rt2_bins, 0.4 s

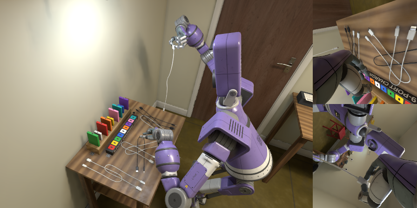R 450 -174 589, 38 89 -24, -92 39 1, 4, tips 18 33 106, 19 59 108, 6 45 63, -10 43 56. L 464 130 142, 88 6 -48, 21 85 48, 20, tips 15 -29 125, 24 -64 126, 6 -64 125, -10 -40 66. Base. Camera 182 803 1049, 24 -71 -66, -92 -38 8

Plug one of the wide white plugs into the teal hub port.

0 128 128 124 128 128 128 255 128 128 128 128 128 128 128 128 128 128 128 128 128 128 128 128 128 128 201 128 128 128 128 128 128 128 128 128 128 128 128 128 128 128
